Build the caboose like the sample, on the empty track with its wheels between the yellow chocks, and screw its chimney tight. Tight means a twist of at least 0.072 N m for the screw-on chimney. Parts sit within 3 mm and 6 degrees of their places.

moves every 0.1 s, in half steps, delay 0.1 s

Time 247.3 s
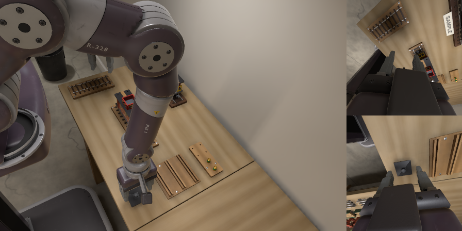C548 R491682336500600500585500552064e495555337 L448652437501600500598499479051e433528425

L418494577501558503500
L420494578502560501500
L425494573502556501500
L430494567502550501500
L445496552502540501500
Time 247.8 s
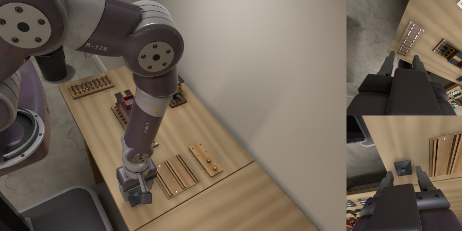C548 R491681336500600500585500552064e495555337 L428650457501600500574499432051e418526441

L461496537502528501500
L478498519502514501500
hold
hold
hold
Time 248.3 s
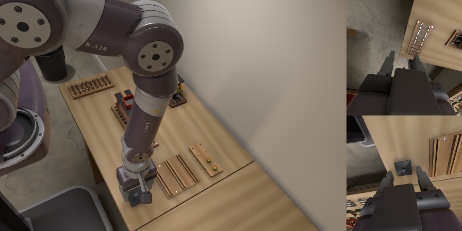C548 R491681336500600500585500552064e495555337 L421650463501600501561500421051e411526447

hold
hold
L499500497
hold
hold
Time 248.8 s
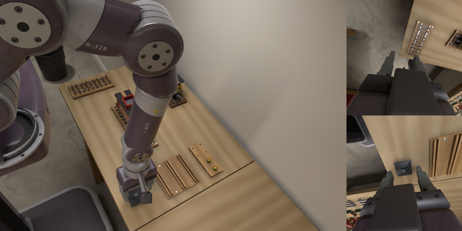C548 R491681336500600500585500552064e495555337 L421650463501600501561500421051e411526446

hold
R497518497500502500500
R495536496
R497536497
R499526497
R499514497
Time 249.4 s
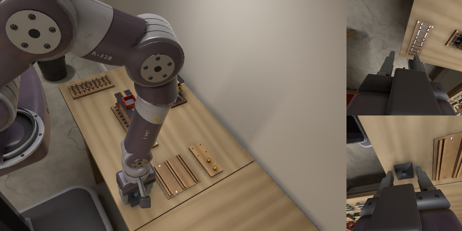C548 R490687336499600500586501551064e496561337 L421650463501600501561500421051e411526446

hold
R498500499 L498498499
R498498499501500498460
R498498499501500498460
R498498499500500500460
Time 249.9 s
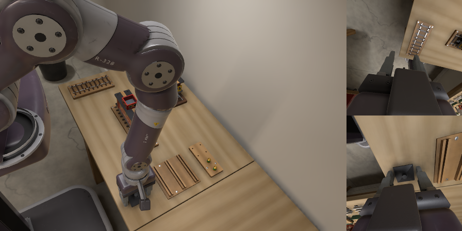C548 R490689336500600500586500551049e496563337 L421650463501600501561500421051e411526446

R498500499500500500490
R500500500500500500490
R498498499500500500490
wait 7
R501500498
hold
hold
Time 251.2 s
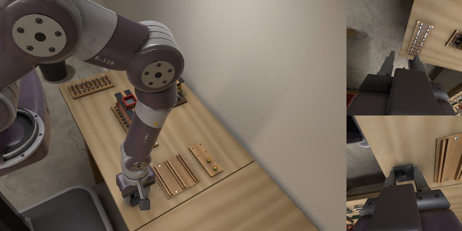C548 R490689336500600500586500551049e496563337 L421650463501600501561500421051e411526446

hold
R497474512
R496450529
R492438551
R487436571
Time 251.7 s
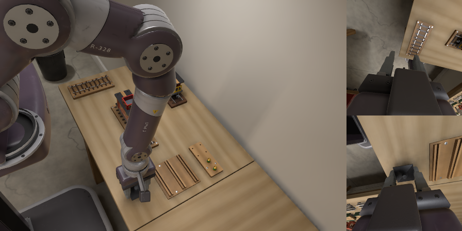C548 R490683340500600500586500551049e494558340 L421650463501600501561500421051e411526446

R484436583500498500500
R484438587e455440565 Le498500499
R485440586501498503500
R487438586
R487442586
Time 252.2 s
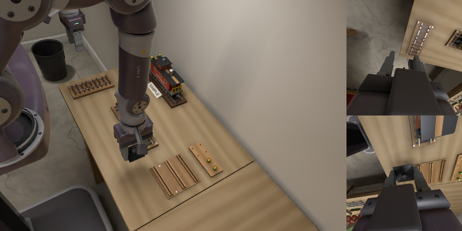C548 R485666363500600500585500552049e482542356 L421650463501600501561500421051e411526446

R486444588500498500500
R485452594
R483464600502498501500
R481480604
R481492604
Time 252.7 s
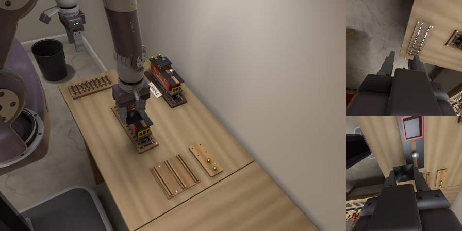C548 R481654387500600500585500553049e469532366 L421650463501600501561500421051e411526446

R483500600502498501500
R484506587
R488516559
R495524531
R498516510
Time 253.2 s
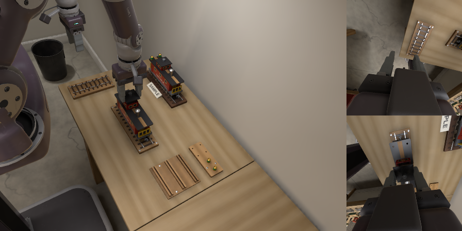C548 R477656409500600499584500554049e463538377 L421650463501600501561500421051e411526446

hold
R499498497500500500500
hold
hold
hold
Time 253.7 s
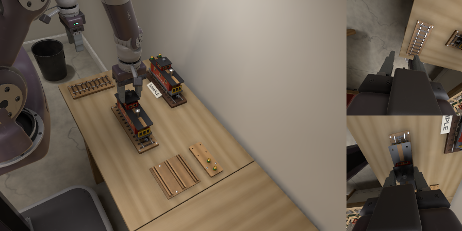C548 R476658409500600500584500554049e463540378 L421650463501600501561500421051e411526446

hold
hold
hold
hold
hold
hold
R500498496
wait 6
R499500497
R496504498
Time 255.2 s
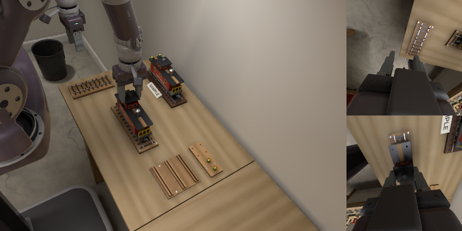C548 R477658409500600500584500554049e463540378 L421650463501600501561500421051e411526446

R496506498498500499500
R499506497
R499504497
R499504497
R499504497
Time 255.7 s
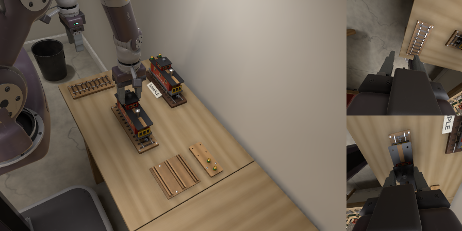C548 R476660409500600499584501554049e463542379 L421650463501600501561500421051e411526446

R499504497
R499504497
R499504497
hold
R499498497
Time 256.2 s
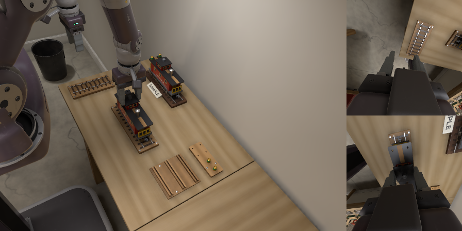C548 R476661409500600499584500554049e463543379 L421650463501600501561500421051e411526446

hold
hold
hold
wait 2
R499498497501500498510
hold
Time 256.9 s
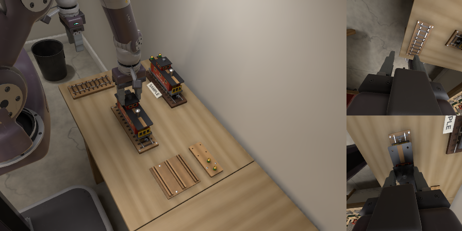C548 R476661409500600499584501554049e463543379 L421650463501600501561500421051e411526446

hold
hold
R499488497
R501468498
R513454491
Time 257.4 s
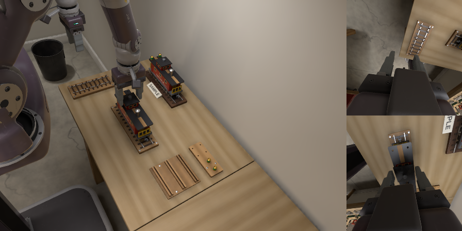C548 R476660409501600499584500554059e463542379 L421650463501600501561500421051e411526446

R534456478
R558468465501500503465
R578484455
R588502448
R589518446
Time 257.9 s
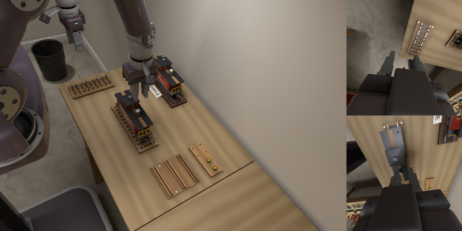C548 R488651403500600500584500554024e469535372 L421650463501600501561500421051e411526446

R585528449
R584534451
R583540450
R583542448
R583544450501498498500
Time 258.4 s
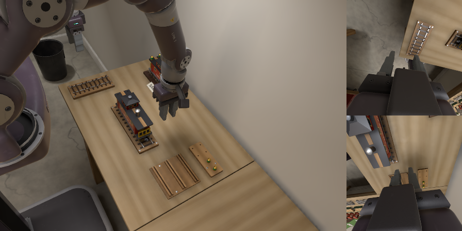C548 R511659390499600500584501554024e485543364 L421650463501600501561500421051e411526446

R583544450
R583544450
R584544451
R581542454
R573542456
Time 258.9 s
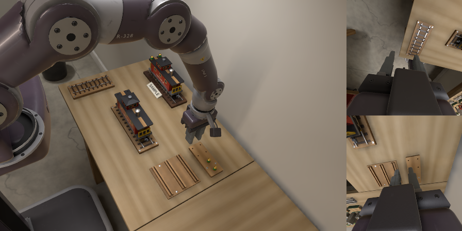C548 R534670378499600500584501555024e499558355 L421650463501600501561500421051e411526446

R559538463
R538534476
R518524489
R506512496
hold
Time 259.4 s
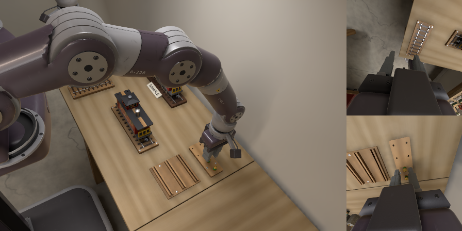C548 R547680370499600500584501555024e505572350 L421650463501600501561500421051e411526446

hold
hold
hold
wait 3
R497498501
hold
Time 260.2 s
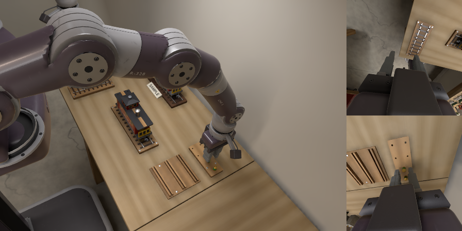C548 R548680370500600500584500555024e505573350 L421650463501600501561500421051e411526446

hold
hold
R499512497
R497528497
R497530497
R499520497501500498500
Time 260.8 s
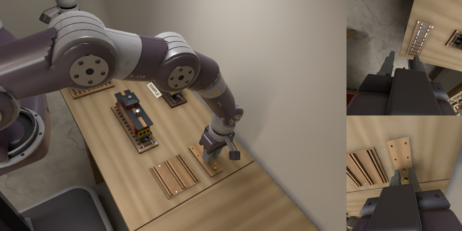C548 R547683371500600500584501555024e505576350 L421650463501600501561500421051e411526446

R499510497
R498502499
hold
R498498499500500500476
hold
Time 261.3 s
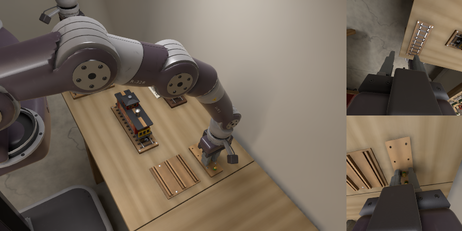C548 R547686370500600500584500555024e505579350 L421650463501600501561500421051e411526446

hold
hold
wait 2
R498494499
R498490499
R498486499
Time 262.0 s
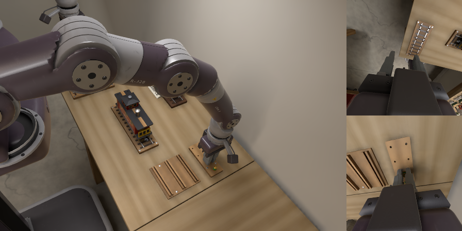C548 R547686370500600500584500555011e505578350 L421650463501600501561500421051e411526446

R498480499
R492464503
R482448511
R461442528
R436448543
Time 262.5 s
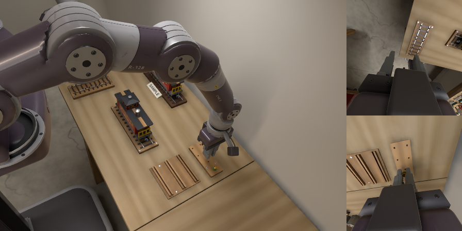C548 R545677372501600500584499555011e504570351 L421650463501600501561500421051e411526446

R424452555
R420456558
R419460557
R420460558
R419460557
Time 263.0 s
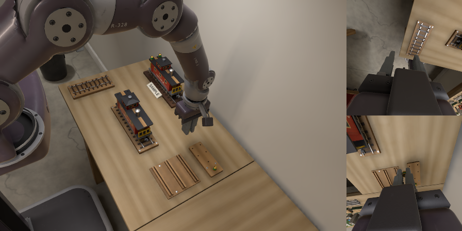C548 R525666387501600500584499555011e494553360 L421650463501600501561500421051e411526446

R419460557
R420460558
R420460558
R420460560
R420462558
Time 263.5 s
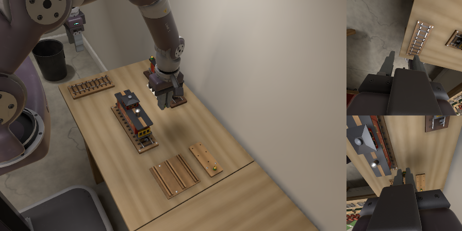C548 R503655402501600500584500555011e480542370 L421650463501600501561500421051e411526446

R418470559
R418482559
R416492563
R417502561
R432528548
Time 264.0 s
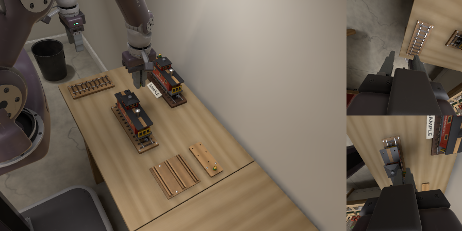C548 R481650418501600500584500555011e465538378 L421650463501600501561500421051e411526446

R451550535
R473554516502502501500
R489542506
R498524499
R499506497500500500500
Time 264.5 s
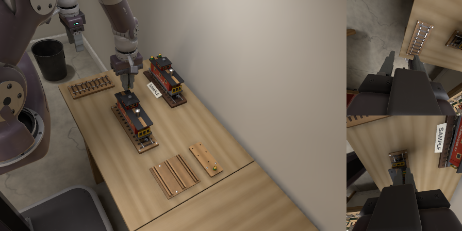C548 R472661425500600500584500554011e459548385 L421650463501600501561500421051e411526446

hold
hold
hold
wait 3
R502498496
hold
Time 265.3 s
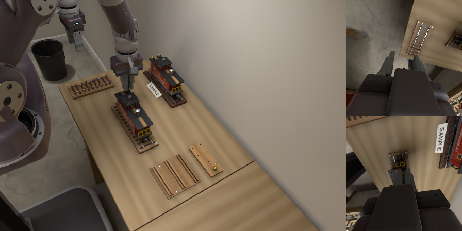C548 R472661425500600499584500554011e459549385 L421650463501600501561500421051e411526446

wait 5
R497500497
R496504494
R496506494
R499506497
R499506497
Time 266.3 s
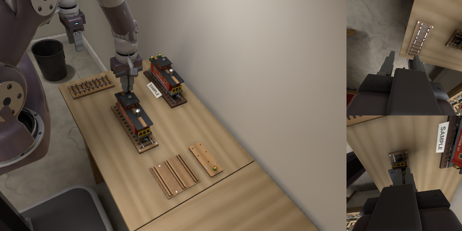C548 R472662424500600499584500554011e459550385 L421650463501600501561500421051e411526446

R499504497
R499504497
R499504497
R501504498
hold
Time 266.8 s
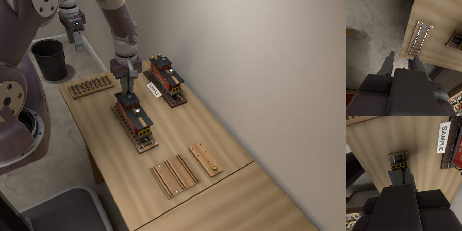C548 R472664424500600499584500554011e459551386 L421650463501600501561500421051e411526446

hold
hold
R499498497500500500510
R499498497500500500509
hold
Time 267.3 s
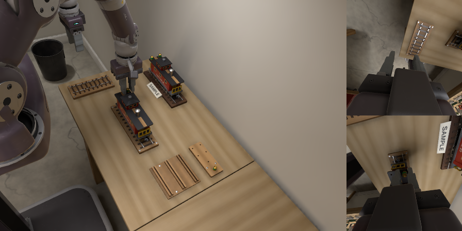C548 R472665424500600499584500554021e459551386 L421650463501600501561500421051e411526446

hold
R499488497
R499472497
R503456495
R509440489
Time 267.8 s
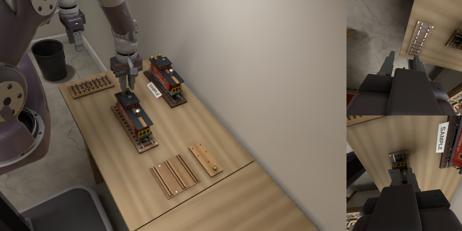C548 R472661424500600499584500554020e459549385 L421650463501600501561500421051e411526446

R530444474500500500504
R558462452
R575484438
R582496432
R582504432
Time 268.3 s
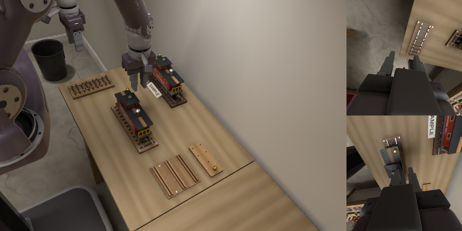C548 R485651414500600500584500554024e465539378 L421650463501600501561500421051e411526446

R581516434
R581526434
R579532433
R577534434
R577536434
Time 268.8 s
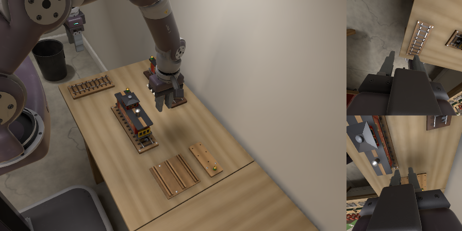C548 R507657398499600500584501554024e480542369 L421650463501600501561500421051e411526446

R578536435501498498500
R578536435
R578536435
R578536435
R578536437
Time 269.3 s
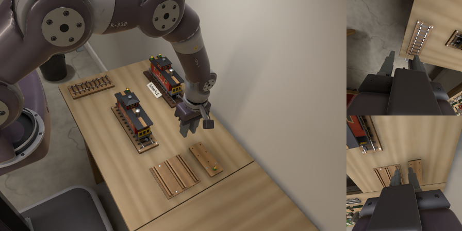C548 R529667381499600500584500555024e494552359 L421650463501600501561500421051e411526446

R578536437
R575536438
R571536440
R555532453
R537530468
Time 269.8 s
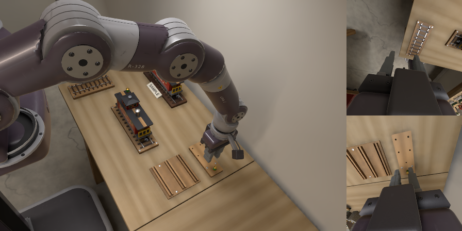C548 R549676366499600500584501555024e505567348 L421650463501600501561500421051e411526446

R518522484
hold
hold
R498500499
hold
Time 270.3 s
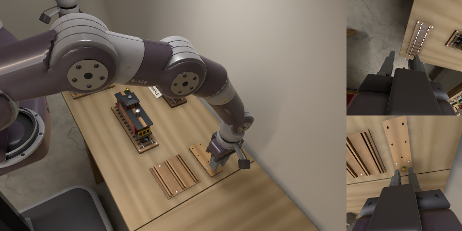C548 R552680363500600500584500555024e507574345 L421650463501600501561500421051e411526446

hold
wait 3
R497498501
hold
hold
hold
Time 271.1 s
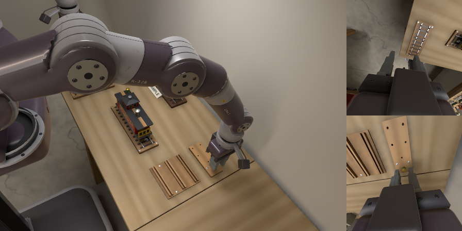C548 R552680363500600500584500555024e507574345 L421650463501600501561500421051e411526446

R496512498
R496528498
R498528499
R498520499
R498510499
